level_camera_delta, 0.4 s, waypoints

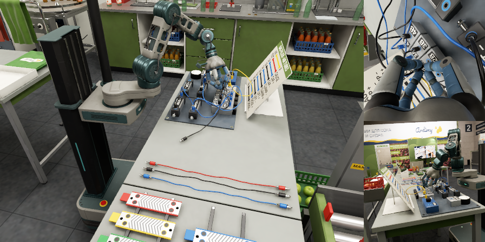R 202 640 1198, 29 82 -49, 32 40 86, 14, tips 0 -20 156, 13 0 153, 0 13 153, -17 0 155. Base. Camera 1584, 0 59 81, 100 1 0

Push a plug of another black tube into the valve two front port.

R500516500501500500486t500505498i501500500m500500501r506500498 B500500500
